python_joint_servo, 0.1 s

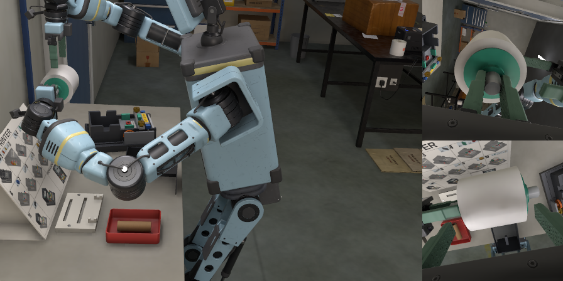R joints 127 -3 -79 43 99 -112 51, 535 -2 455, 0 1 -100, 0 -100 -1, 110. L joints 73 35 -45 85 138 -58 23, 537 72 369, -1 -100 2, 0 2 100, 21. Torso joints 488. Base. Camera 173 1577 959, -8 -90 -44, -100 6 7
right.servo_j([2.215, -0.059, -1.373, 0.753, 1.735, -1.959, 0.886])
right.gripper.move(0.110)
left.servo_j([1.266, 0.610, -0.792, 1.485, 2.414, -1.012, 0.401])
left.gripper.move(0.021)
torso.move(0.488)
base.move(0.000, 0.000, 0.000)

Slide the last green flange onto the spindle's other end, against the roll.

right.servo_j([2.213, -0.054, -1.372, 0.760, 1.736, -1.957, 0.889])
left.servo_j([1.254, 0.604, -0.782, 1.485, 2.427, -1.007, 0.389])
left.gripper.move(0.000)
